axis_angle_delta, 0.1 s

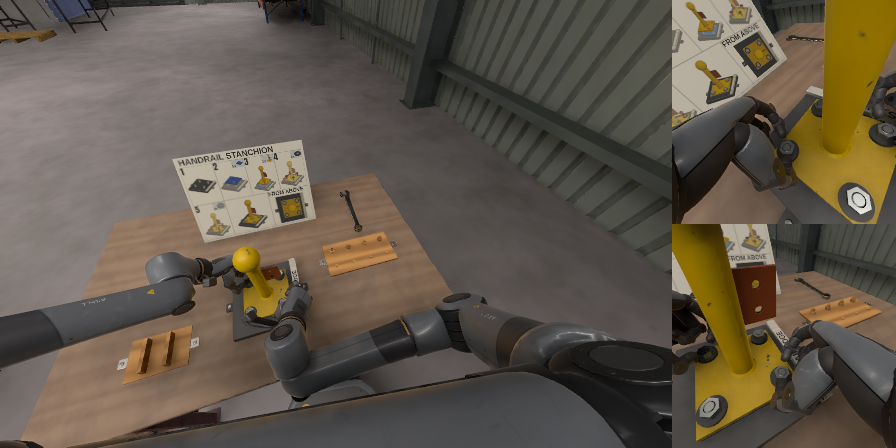R 383 99 893, 32 44 -84, 79 -61 -2, 13, tips 18 25 108, 26 67 109, 6 44 75, -13 40 67. L 464 210 892, -20 -29 -93, -92 38 8, 14, tips 17 -25 107, 26 -67 109, 6 -44 75, -13 -40 67. Base. Camera 126 -11 1522, 63 -9 -77, -14 -99 0

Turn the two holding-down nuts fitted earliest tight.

right position: 0.0 0.0 -0.3; gripper: 0.8; thumb: 0.0 0.3 0.0; index: 0.0 -0.6 0.0; middle: 0.0 0.0 -0.1; ring: 0.0 0.0 0.0
left position: 0.0 -0.1 -0.2; gripper: 0.9; thumb: 0.0 -0.3 0.0; index: 0.0 0.5 0.0; middle: 0.0 0.0 -0.1; ring: 0.0 0.0 0.0
base: 0.0 0.0 0.0
